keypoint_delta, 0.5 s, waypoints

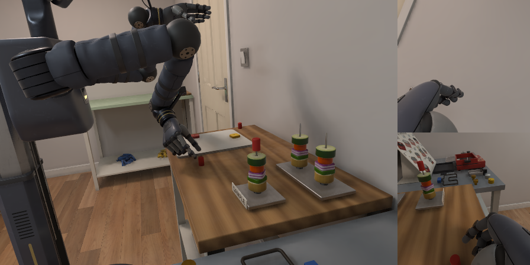R -35 277 756, 64 76 -14, -19 -2 -98, 33, tips 15 13 125, 15 80 126, 7 44 74, -10 40 66, -22 39 60. L 19 -152 985, 86 31 -41, -50 36 -79, 96, tips 15 12 123, 21 -106 124, 4 -106 125, -13 -107 122, -28 -104 102. Camera 324, -2 28 96, 100 9 0

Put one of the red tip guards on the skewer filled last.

R511520496498500489504501514t500508500i500490500m500500500r500500499l501500499 L500500500
